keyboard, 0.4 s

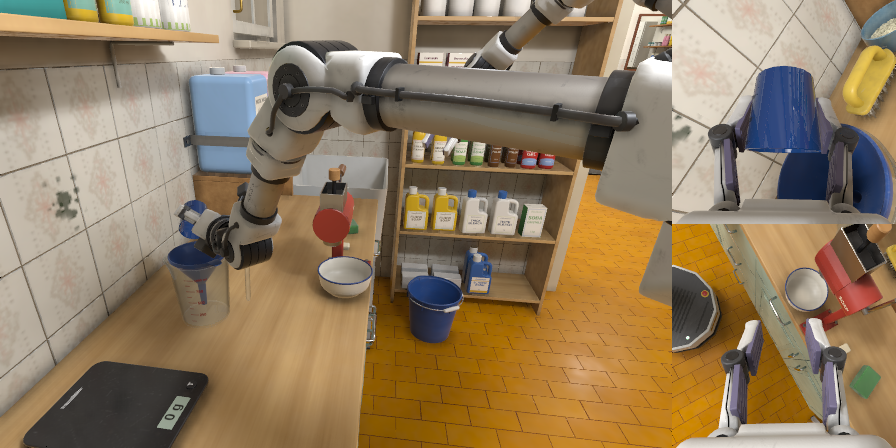R 235 192 905, -51 72 -47, -81 -21 56, 40. L -290 323 754, -67 10 73, 56 72 41, 54. Camera 537, 1 40 92, 100 -1 0

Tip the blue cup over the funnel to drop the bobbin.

L> a2 r11 s11 i20 q6 l7 x10
